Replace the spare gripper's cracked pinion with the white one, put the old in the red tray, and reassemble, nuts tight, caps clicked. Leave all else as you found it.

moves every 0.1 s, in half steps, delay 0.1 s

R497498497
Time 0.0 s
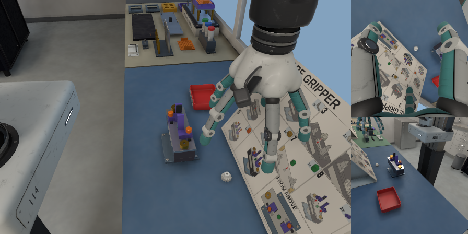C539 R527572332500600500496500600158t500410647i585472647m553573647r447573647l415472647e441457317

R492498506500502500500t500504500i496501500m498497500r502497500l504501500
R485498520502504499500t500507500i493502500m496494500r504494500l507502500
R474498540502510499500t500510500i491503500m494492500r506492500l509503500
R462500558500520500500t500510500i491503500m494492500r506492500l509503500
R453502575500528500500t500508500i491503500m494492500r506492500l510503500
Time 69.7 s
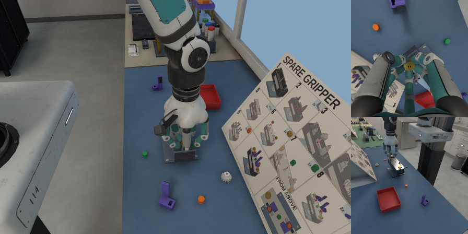C539 R500612360501600500477500597018t500483646i517496646m509514646r490513646l483495646e450464333

R497496497500392500500
R497496497500392500500
R497496497500392500500
R497496497500392500500t500513493m490487490l516503490
R497496497500392500500
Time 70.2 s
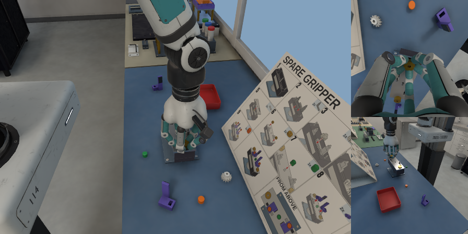C539 R500612360500600500406500533018t500483646i517496646m509514646r490513646l483495646e451464333

R497496497500392500500
R497496497500420500500
R499496498502464499500
R499496498502492499500
hold
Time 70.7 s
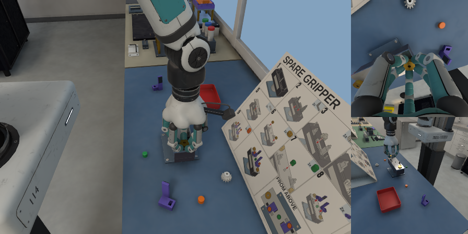C539 R500612360500600500405500468018t500482646i517496646m509514646r490513646l484495646e450463333

hold
R499496498500500500500
Rt500509495i487501493m492491494r510490492l511502494
R499496498500502500500t500503499i496500499m498497499r503497498l503501499
R499494498500504500500t500499500i501500500m501500500r500501500l499500500
R499494498500508500500
R497494497500522500500t500499499i500500499m500500499r500500499
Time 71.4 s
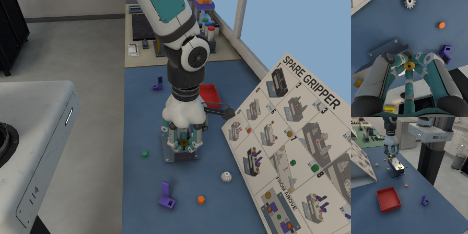C539 R500611360500600500404500471022t500481647i519496647m511515647r489514647l482495646e450463333

R497488497500556500500i500500499m500501499r500500499l500499499
R497484497500588500500t500497499i503499499m501503499r498502499l497498499
R497490497500604500500t500497500i503499500r498503500
R499496498500608500500i503498500m502503500r497504500l498499500
R499498498500608500500t500499501m502502501r498503501l499500501
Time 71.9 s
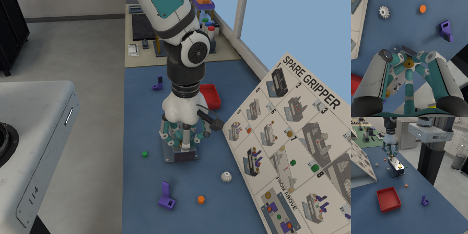C539 R500609360500600500411500546028t500477646i522495646m512518645r487517646l479493645e449462332

R499498498500608500500l499500501
R497498497502606499500
R499498498502606499500
R499498498500608500500
R499498498500608500500
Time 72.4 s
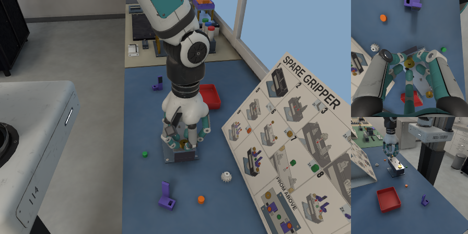C539 R500609360500600500490500599030t500477647i522494646m513519646r486519647l478493646e449462332

R497498497500606500500
R497498497501606502500
R499498498501608502500i500499500
R499500498500608500500
R499500498500606500500
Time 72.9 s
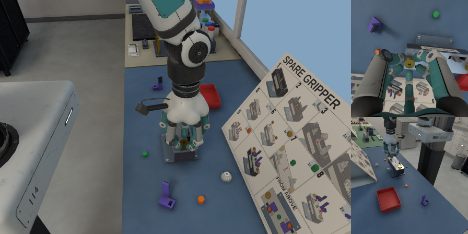C539 R500609360500600500578500563031t500477647i522493646m513519646r486519647l478493646e449463332

R497498497502606499500
R497498497502608499500
R499498498500608500500
R499498498500608500500
R499498498500606500500
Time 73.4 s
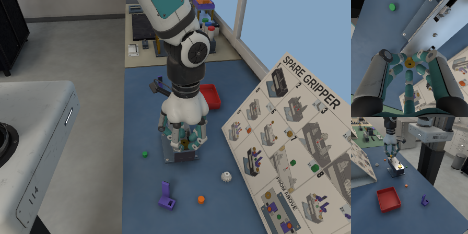C539 R500609360500600500595500469031t500477647i522493646m513519646r486519647l478493646e449462332

R497498497500606500500
R497498497502608499500
R499498498502608499500
R499498498500606500500
R499498498500606500500
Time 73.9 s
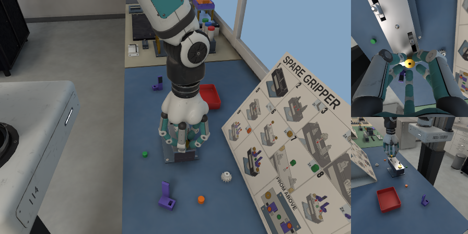C539 R500609360500600500527500404031t500477647i522493646m513519646r486519647l478493646e449462332

R499498498502608499500
R497498497502608499500
R497500497500604500500
R499508498500596500500
R499514498500582500500
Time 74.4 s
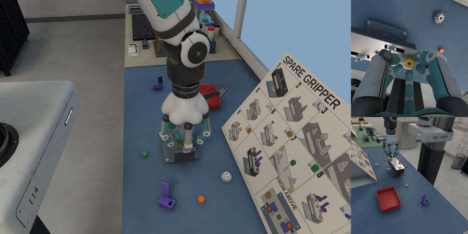C539 R500610360500600500437500423031t500477647i522493646m513519646r486519647l478493646e449463332

R499510498500548500500
hold
hold
Ri501500500r501500500
R497498497502498499500t500504500i497501500m498497500r503497500l503501500
R497498497502496499500t500505500m498496500r503496500l504501500
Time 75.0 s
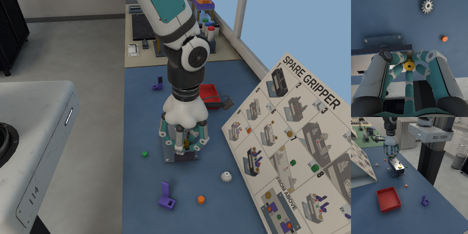C539 R500611360500600500422500438030t500477647i522493646m513519646r486519647l478493646e450463333

R499498498500490500500t500505500i496501500m497496500r503496500l504501500
R497498500500478500500t500500499i496501500m497496500r503495500l504501500
R496498498500444500500t500499499i496501500m497496500r503495499l504502500
R497498497500412500500i496501500m500500499r500500499l500501500
R499498498500396500500t500505498i495502497m496494496r504495496l505502497
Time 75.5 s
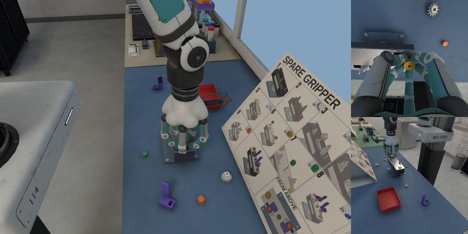C539 R499611360500600500444500417021t500480646i519494647m511515648r489513647l482494647e450463333

R499500498500392500500t500510496i488504493m493489493r508490493l512505493
R499498498500392500500t500514494i482505489m489484489r512485489l518506489
R499498498500392500500t500512494m489484489
R499498498500392500500i483503490
R499496498500392500500
